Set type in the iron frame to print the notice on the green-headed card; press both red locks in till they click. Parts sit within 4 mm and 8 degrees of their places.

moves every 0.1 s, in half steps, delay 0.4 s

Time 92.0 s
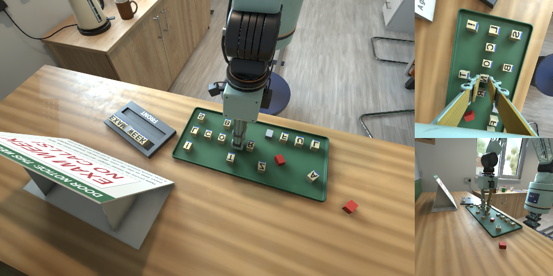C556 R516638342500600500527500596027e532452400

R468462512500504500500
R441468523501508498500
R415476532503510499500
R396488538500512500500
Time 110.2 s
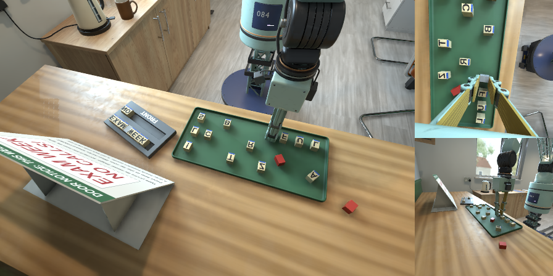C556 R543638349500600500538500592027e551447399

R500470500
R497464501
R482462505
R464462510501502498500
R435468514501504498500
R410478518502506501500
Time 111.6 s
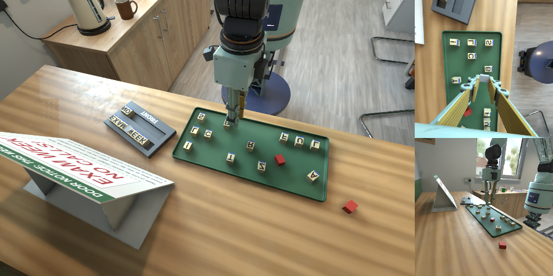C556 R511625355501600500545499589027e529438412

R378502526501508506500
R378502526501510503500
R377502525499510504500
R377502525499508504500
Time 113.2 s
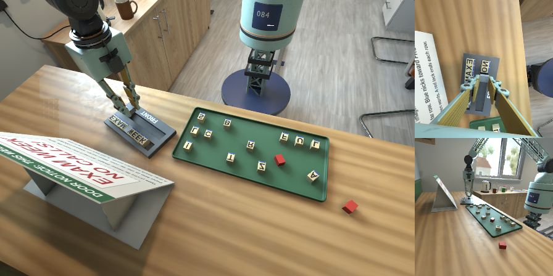C556 R427629372501600500563500578027e477454429

R500506500
R500512500
R500518500
R500520500
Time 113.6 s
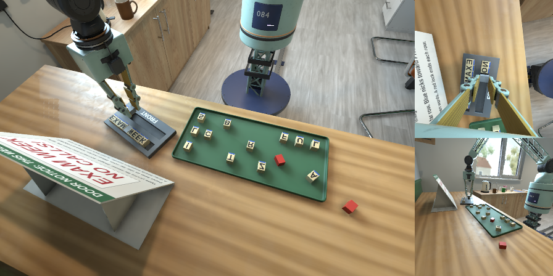C556 R427630372500600500562500578027e477455428

R500520500
R500518500
R500514500
R497512501
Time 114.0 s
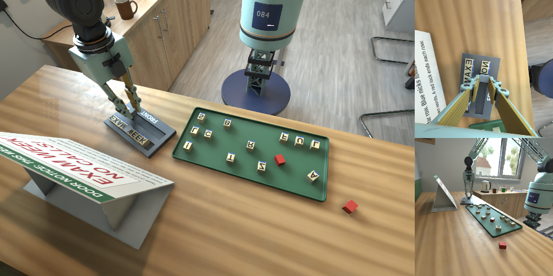C556 R427632372500600500562500578027e477456428

R495508504
R495502504
hold
R499500502
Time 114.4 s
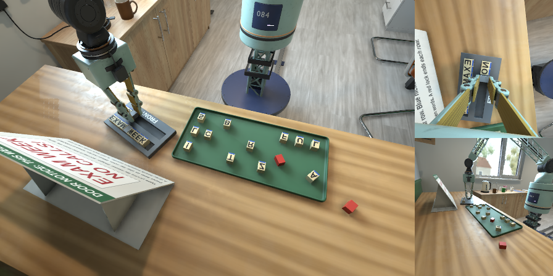C556 R427636372500600500562500578027e476459426

hold
hold
R499500502502500501511
hold
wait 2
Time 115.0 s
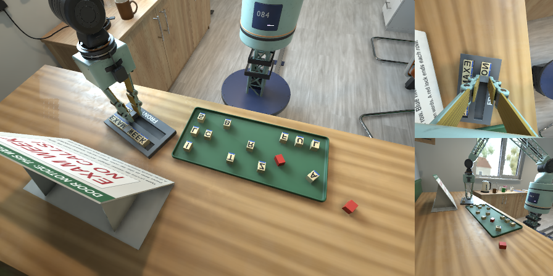C556 R426637372500600500562500578027e475459427

R501496498
R502490497
R505480496
R509472497
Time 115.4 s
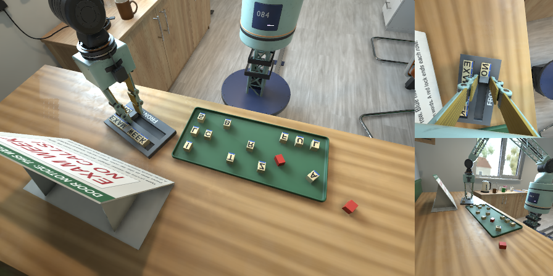C556 R426637373500600500562500578038e475459427

R526468491500496500500
R550468483500492500500
R577474473500490500506
R599484466501486498500
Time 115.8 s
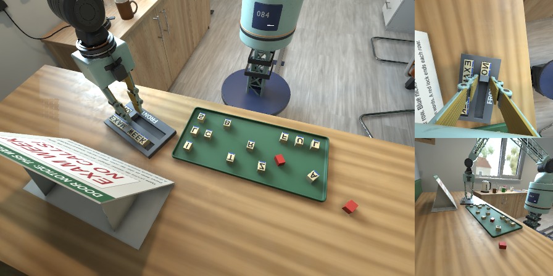C556 R426634372500600500562500578038e476458427

R612494460501482498500
R619498460501482498500
R619500460501482498500
R618502459501482498500
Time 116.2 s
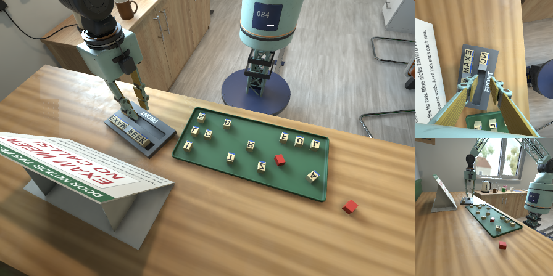C556 R437628369499600499559501581038e484451426

R618504459499484497500
R615508460501484496500
R603510466501484496500
R582512472499488497500
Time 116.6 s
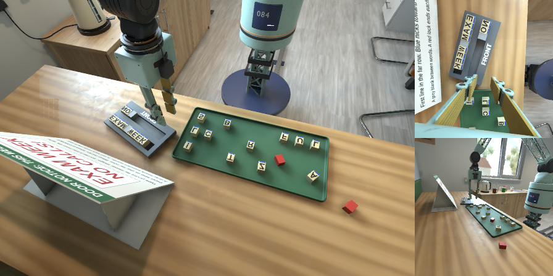C556 R462627361499600500547501588044e499446419

R557510481498492496500
R530510489
R509510497501498496500
R500510500
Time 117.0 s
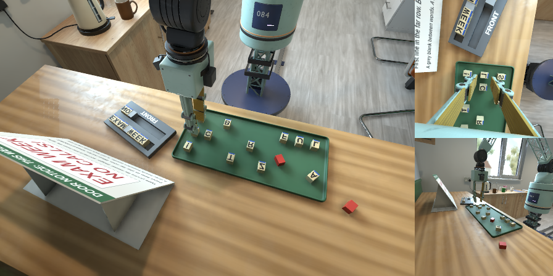C556 R486628353498600501536500593044e514445411

hold
R500502500498500499500
R500502500
hold
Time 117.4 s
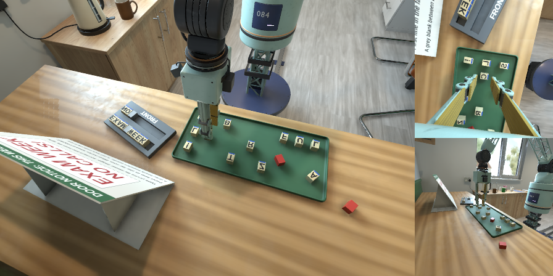C556 R494631350499600500532500595044e519447408

hold
hold
R500506500500498500500
R500516500
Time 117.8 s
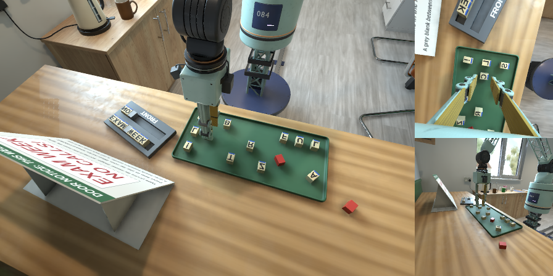C556 R494632350500600500532500595044e518447408

R500524500500498500500
R500526500
R500522500
R500514500
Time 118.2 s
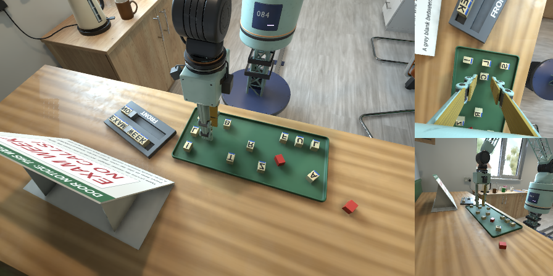C556 R494633350500600500531500595044e518448408

R500506500
hold
hold
R500500500500500500473
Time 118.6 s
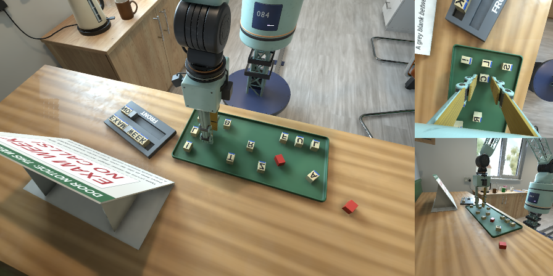C556 R494638350500600500531500595044e517451406

hold
hold
hold
hold
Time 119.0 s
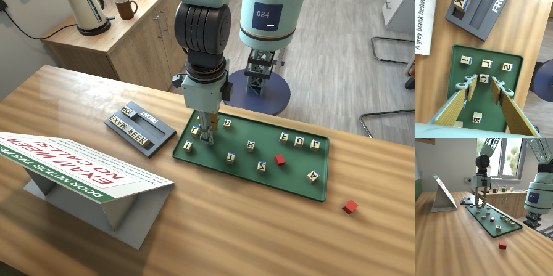C556 R494638350500600500531500595044e517452405

hold
R500492500
R500482500
R499470502
R496462502
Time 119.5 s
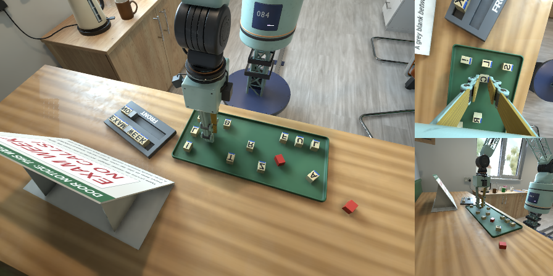C556 R494638350500600500531500595027e517452405

R482460505500502500500
R463460511501506498500
R435468521501512498500
R410478528501516498500
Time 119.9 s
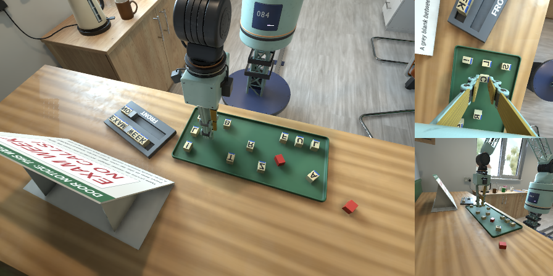C556 R494633350500600500531500595027e518449407

R390492534500518500500
R380498534502518501500
R378502537501520503500
R380504537501520503500
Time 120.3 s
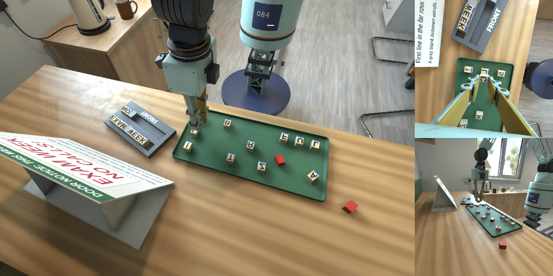C556 R484626353500600500537500593027e514444413

R382506538499520504500
R386508536501520506500
R402510530502516504500
R425512521501512503500
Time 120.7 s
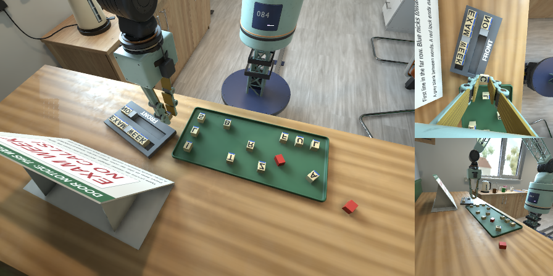C556 R458625361502600500550499587027e498446420

R455512513499508504500
R481510506
R494508501
R500508500
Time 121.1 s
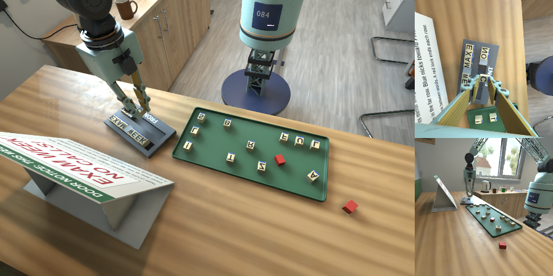C556 R435627367502600500560498580027e483452426

hold
hold
R500500500
hold
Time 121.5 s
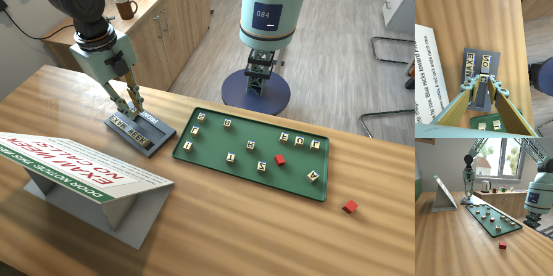C556 R430629369500600500562500578027e480454427

hold
hold
R501506498
R501512498
R501520498
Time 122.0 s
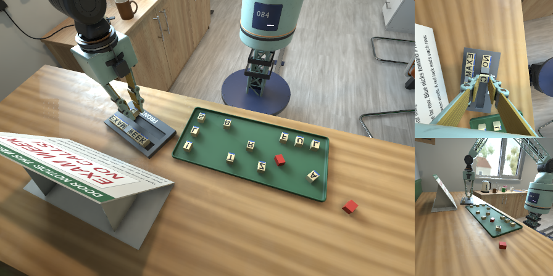C556 R431629369500600500562500578027e480454426

R500520500
R500520500
R500518500
R499516502
R497512501
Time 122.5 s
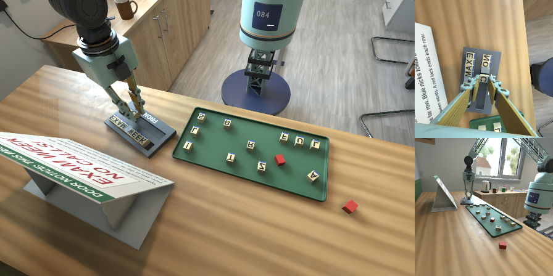C556 R431632368500600500562500578027e479456425

R496506502
R495502504
hold
hold
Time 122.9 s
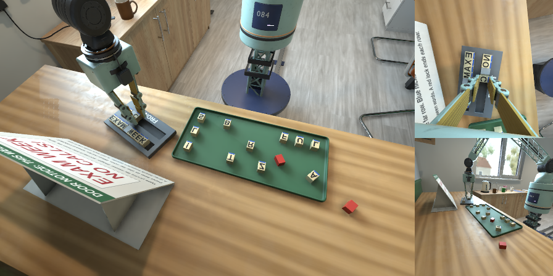C556 R431636369500600500562500578027e478459424

hold
R499500502500500500511
hold
hold
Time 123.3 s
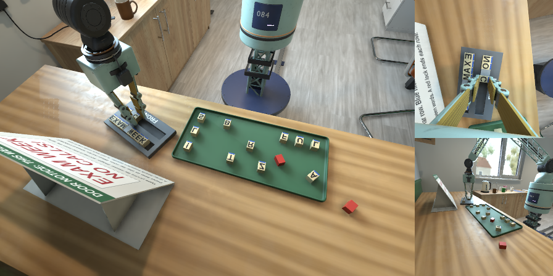C556 R430637369500600500562500578027e477459424

hold
hold
hold
R501496498
R501488498
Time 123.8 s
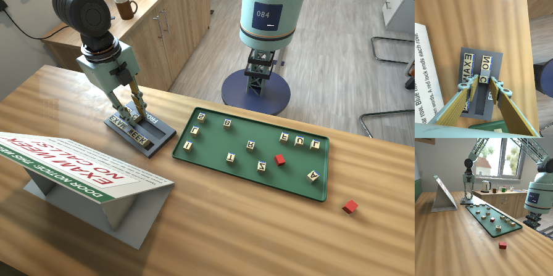C556 R430637369500600500562500578038e477459425

R505478496
R511470495500502500500
R530468489
R555468477502504501500
R582474462502506501506
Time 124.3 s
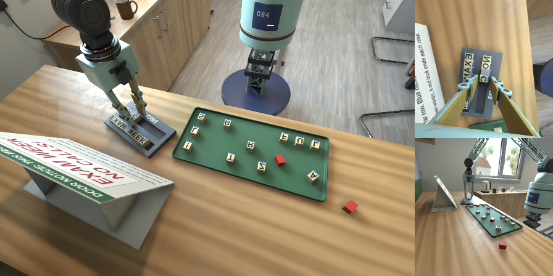C556 R430635369500600500562500578038e478458425

R605486453501506498500
R615496448501506498500
R619498446501508498500
R621500447501508498500
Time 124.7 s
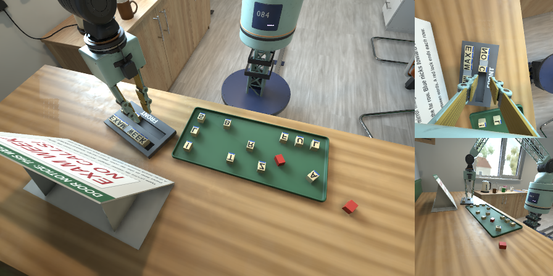C556 R439628365499600500564501576038e483453425

R621500447499506497500
R621502447499506497500
R619500446499508497500
R619500446499508497500
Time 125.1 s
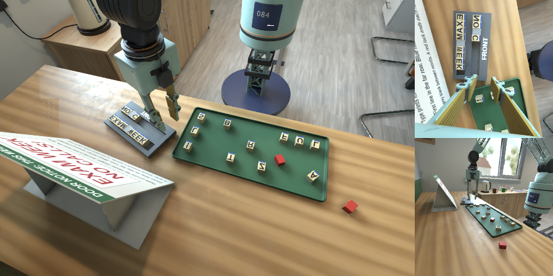C556 R464627355499600500569500573044e499449417

R619500446498508496500
R619500446498506496500
R619500446499506497500
R621500447499508497500
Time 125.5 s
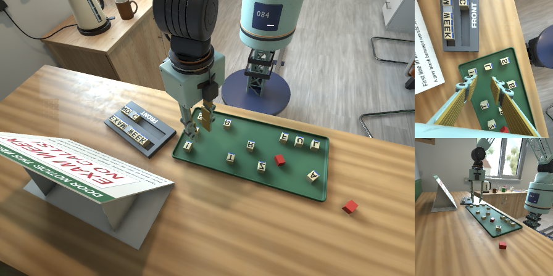C556 R490627343499600501573501569044e516448409

R621502447498508496500
R619502446498506496500
R619502446498506496500
R619504446499508497500
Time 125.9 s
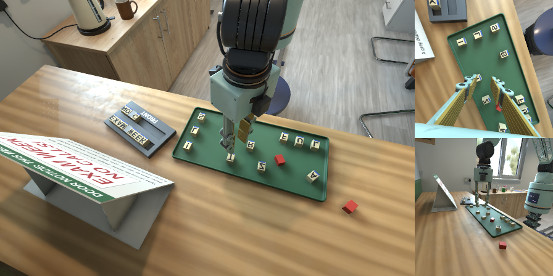C556 R516627332499600501576501565044e533449402

R618506448498508499500
R609510451497506498500
R590510460498504496500
R564510471498504496500
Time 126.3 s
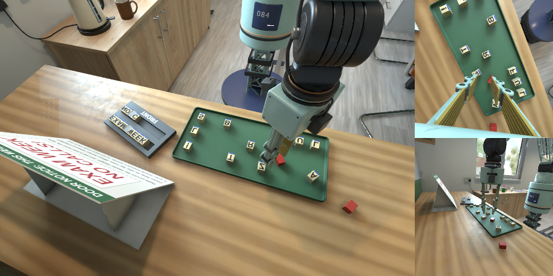C556 R542627321499600501580500560044e550452396

R537512484
R515510493
R501508498
R498506499
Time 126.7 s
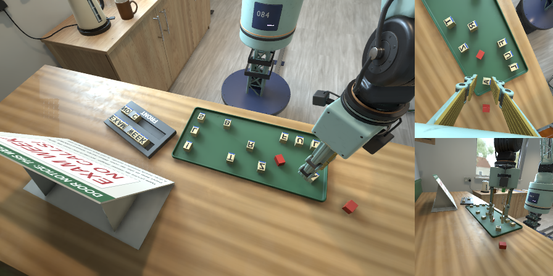C556 R564629312499600501583500556044e565457391

hold
R500500500
hold
hold
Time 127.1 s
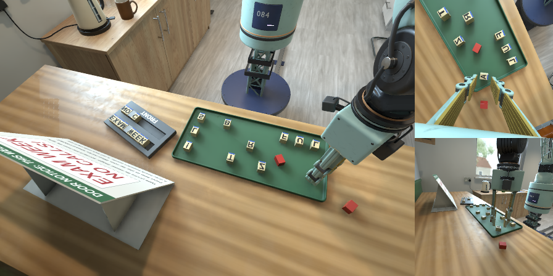C556 R567631310499600501583500556044e568460390

hold
R500508500
R499516502
R499526502
R500526500
R500524500
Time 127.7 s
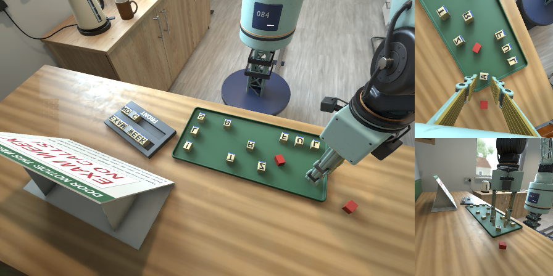C556 R567631310500600500583500556044e568460390

R500516500
hold
hold
hold
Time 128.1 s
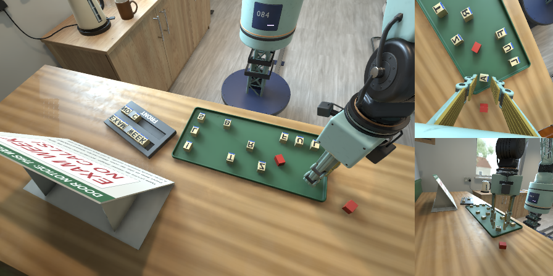C556 R567636311500600500583500556044e568463388

R500500500500500500473
hold
hold
hold
hold
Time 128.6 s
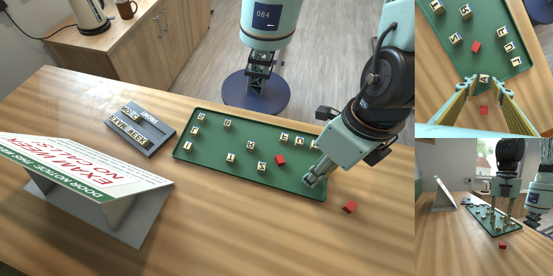C556 R567638311500600500583500556044e568464387

hold
hold
hold
R500492500
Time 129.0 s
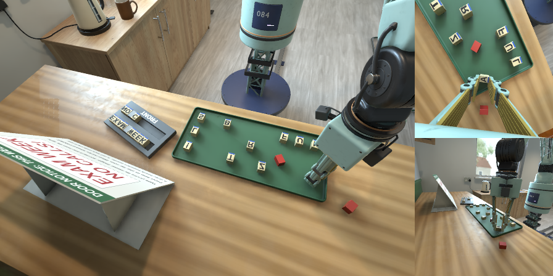C556 R567638311500600500583500556027e568464387

R500482500
R499468502
R493462503500498500500
R479458510
R459460518500498500500
R428470531503496499500
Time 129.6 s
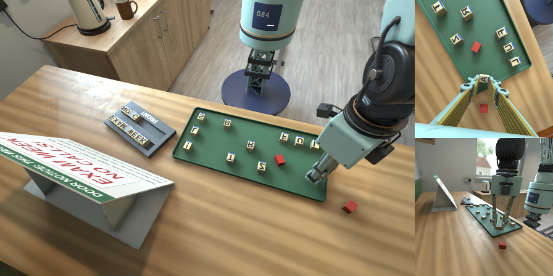C556 R567635311500600500583500556027e568463388

R402482540503494499500
R387492549503492499500
R380496551502492501500
R379498553502492501500
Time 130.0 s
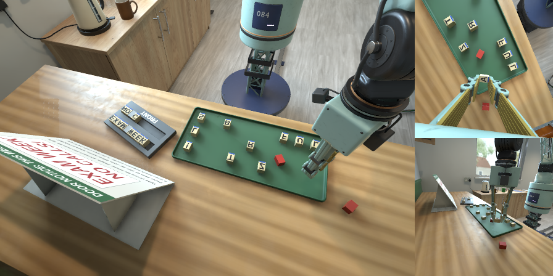C556 R561627313500600499582501557027e565456392

R379500553502492501500
R377502552501492503500
R377500552502494504500
R379498553502494504500
